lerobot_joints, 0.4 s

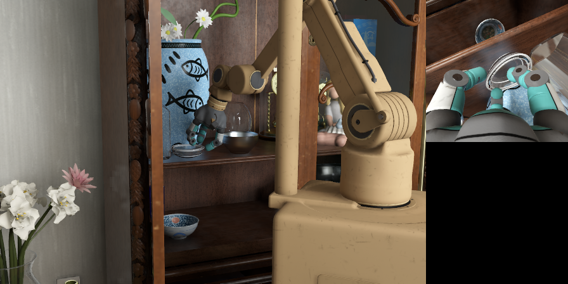R joints -57 37 133 13 70 -33, 339 563 874, 1 40 -92, 3 91 40, 38, tips 0 -29 120, 25 15 120, -25 15 120. Torso joints 13. Camera -1178 -119 1162, 91 38 -17, 39 -92 0
{"j1.pos": -57.2, "j2.pos": 36.7, "j3.pos": 132.5, "j4.pos": 12.9, "j5.pos": 69.8, "j6.pos": -33.4, "grip.pos": 28, "thumb_x.pos": 0.0, "thumb_y.pos": -29.2, "thumb_z.pos": 119.8, "index_x.pos": 25.2, "index_y.pos": 14.6, "index_z.pos": 119.6, "middle_x.pos": -25.2, "middle_y.pos": 14.6, "middle_z.pos": 119.6, "t1.pos": 13.1}

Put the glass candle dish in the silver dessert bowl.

{"j1.pos": -57.6, "j2.pos": 40.1, "j3.pos": 134.6, "j4.pos": 12.8, "j5.pos": 69.6, "j6.pos": -32.9, "grip.pos": 28, "thumb_x.pos": 0.0, "thumb_y.pos": -28.7, "thumb_z.pos": 119.1, "index_x.pos": 25.1, "index_y.pos": 14.9, "index_z.pos": 119.2, "middle_x.pos": -25.1, "middle_y.pos": 14.9, "middle_z.pos": 119.3, "t1.pos": 13.1}
